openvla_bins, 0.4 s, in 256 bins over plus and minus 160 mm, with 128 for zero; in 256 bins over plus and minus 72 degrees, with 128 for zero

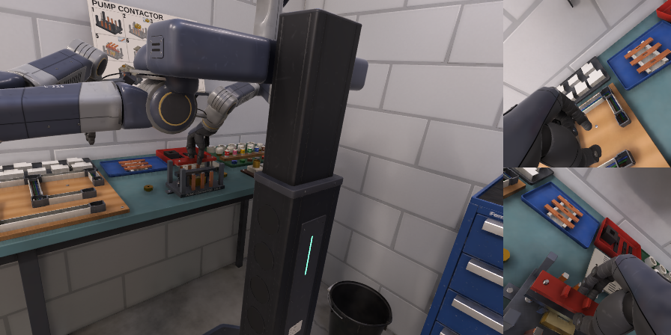R -188 -31 949, -11 94 31, -62 -31 72, 21, tips 14 28 124, 24 63 126, 6 64 125, -10 43 56, -22 42 51. L -451 -83 781, -10 94 31, 64 30 -71, 11, tips 15 -28 124, 15 -66 126, 7 -43 74, -10 -40 66, -22 -39 60. Base. Camera 390, 9 -95 -31

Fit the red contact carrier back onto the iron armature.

128 133 130 128 128 128 15 128 128 128 128 128 128 128 128 128 128 128 128 128 128 128 128 128 128 128 128 128 30 128 128 128 128 128 128 128 128 128 128 128 128 128 128 128 128 128 128
